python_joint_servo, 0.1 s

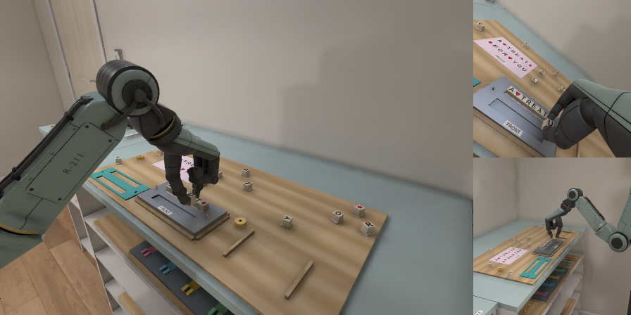R joints -39 8 124 9 -99 -13, 413 335 935, -3 -5 -100, 56 83 -6, 5, tips 19 37 148, 22 69 150, 8 52 84, -13 49 75. Torso joints 656. Base. Camera 558 -117 1220, -9 91 -40, 100 10 -1
arm.servo_j([-0.683, 0.131, 2.171, 0.163, -1.731, -0.223])
arm.gripper.move(0.005)
arm.move_thumb(0.019, 0.037, 0.148)
arm.move_index(0.022, 0.069, 0.150)
arm.move_middle(0.008, 0.052, 0.084)
arm.move_ring(-0.013, 0.049, 0.075)
torso.move(0.656)
base.move(0.000, 0.000, 0.000)

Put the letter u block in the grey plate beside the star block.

arm.servo_j([-0.701, 0.090, 2.185, 0.086, -1.716, -0.149])
arm.gripper.move(0.000)
arm.move_thumb(0.020, 0.039, 0.148)
arm.move_index(0.022, 0.067, 0.150)
arm.move_middle(0.008, 0.052, 0.085)
